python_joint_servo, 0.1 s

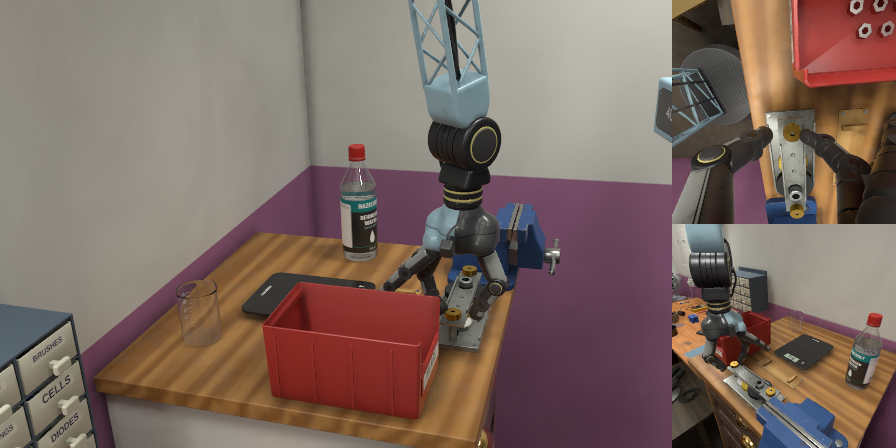R joints 7 53 -13 135 -52 -13 61, 445 -139 78, 0 0 -100, 91 -41 0, 36, tips 0 -27 176, 30 125 157, 0 32 179, -30 124 157. Torso joints 805. Camera 588 925 643, 5 -93 -36, -100 -3 -5
arm.servo_j([0.128, 0.928, -0.219, 2.356, -0.909, -0.221, 1.059])
arm.gripper.move(0.036)
arm.move_thumb(0.000, -0.027, 0.176)
arm.move_index(0.030, 0.125, 0.157)
arm.move_middle(0.000, 0.032, 0.179)
arm.move_ring(-0.030, 0.124, 0.157)
torso.move(0.805)

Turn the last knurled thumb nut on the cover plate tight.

arm.servo_j([0.142, 0.925, -0.243, 2.380, -0.917, -0.240, 1.037])
arm.gripper.move(0.029)
arm.move_middle(0.000, 0.024, 0.178)
